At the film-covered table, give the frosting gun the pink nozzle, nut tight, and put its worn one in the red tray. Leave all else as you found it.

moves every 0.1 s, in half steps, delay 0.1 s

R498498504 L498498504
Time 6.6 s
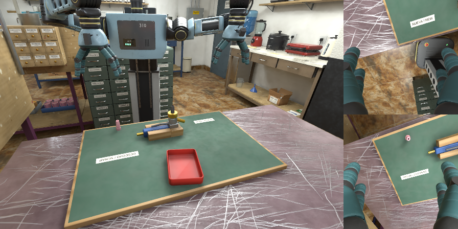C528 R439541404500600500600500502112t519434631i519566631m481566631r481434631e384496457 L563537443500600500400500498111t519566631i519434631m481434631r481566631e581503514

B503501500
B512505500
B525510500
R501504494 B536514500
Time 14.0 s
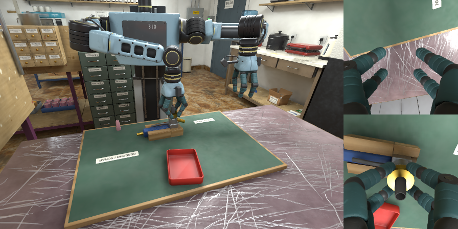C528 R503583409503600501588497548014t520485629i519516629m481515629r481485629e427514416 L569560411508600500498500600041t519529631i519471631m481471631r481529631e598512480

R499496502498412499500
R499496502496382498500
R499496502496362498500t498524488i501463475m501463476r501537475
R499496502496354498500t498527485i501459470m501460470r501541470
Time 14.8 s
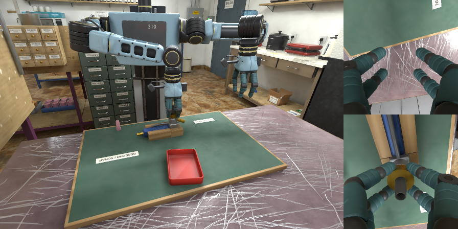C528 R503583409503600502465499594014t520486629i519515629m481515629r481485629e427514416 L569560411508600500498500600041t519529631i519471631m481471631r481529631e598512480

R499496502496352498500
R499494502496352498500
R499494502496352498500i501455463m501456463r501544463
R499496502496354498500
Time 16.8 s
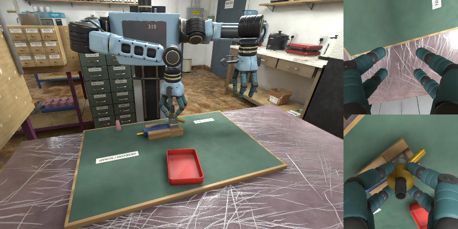C528 R503583409503600501596498473013t520486628i519515629m481515629r481485629e427515416 L569560411508600500498500600041t519529631i519471631m481471631r481529631e598512480

Rt498523488i502462473m502463474r502538473
Rt499516493i502471484m502472484r502528484
Rt499506498i501489496m501490496r501510496
R499496502500502500500t500499500i500501500m500501500r500499500
R499496502500508500500t500498500i500503500m500503500r500498500
R499496502500520500500t500496500i500504500m500504500r500496500
R496498503502558501500t499492500i500508500m500509500r500492500
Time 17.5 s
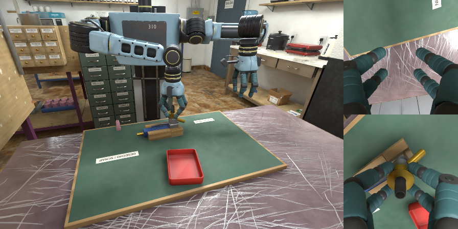C528 R503582409503600501596498471020t520482629i519519630m481518630r481481630e427515416 L569560411508600500498500600041t519529631i519471631m481471631r481529631e598512480

R496498503502598501500t499490501i500510501m500510501r500491501
R497500501502628501500t499493502i500506501m500507501r500492501
R497500501502640501500m500503501r500497501
R499500502504644502500t499500500
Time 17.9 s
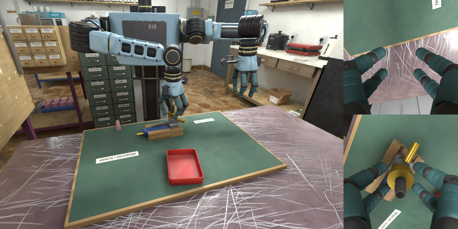C528 R503582409502600501564499423038t519472631i519527631m481527631r481472631e427515416 L569560411508600500498500600041t519529631i519471631m481471631r481529631e598512480

R498498504504644502500t500501500r500501500
R498498504502644501500
R497498501502642501500
R497498501502642501500
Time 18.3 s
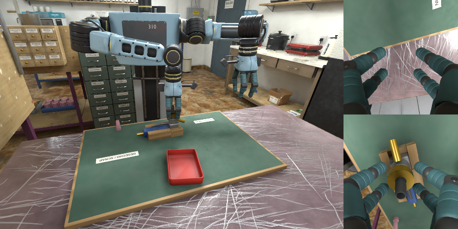C528 R503582409502600501483501401038t519473631i519527631m481527631r481473631e427515416 L569560411508600500498500600041t519529631i519471631m481471631r481529631e598512480

R497498501502644501500
R498498504502644501500
R498500504502644501500
R499500502504642502500
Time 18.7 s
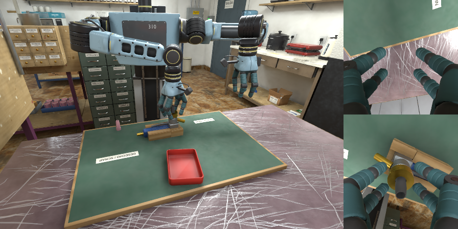C528 R503582409502600501414502449038t519473631i519527631m481527631r481473631e427515416 L569560411508600500498500600041t519529631i519471631m481471631r481529631e598512480

R497500501504644502500
R497498501504644502500
R498498504502644501500
R498498504502642501500
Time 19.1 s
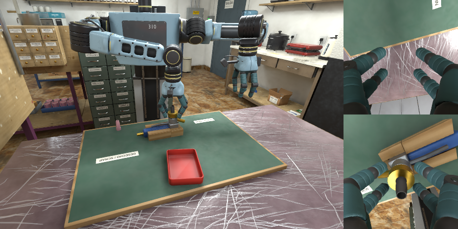C528 R503582409502600502405502532038t519473631i519527631m481527631r481473631e427515416 L569560411508600500498500600041t519529631i519471631m481471631r481529631e598512480

R499498502502642501500
R497498501504642502500
R497500501504644502500
R496500503504644502500
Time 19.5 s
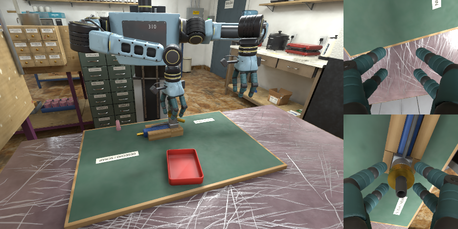C528 R503582409503600502462500593038t519473631i519527631m481527631r481473631e427515416 L569560411508600500498500600041t519529631i519471631m481471631r481529631e598512480

R499500502502636501500
R499498502502596501500
hold
hold
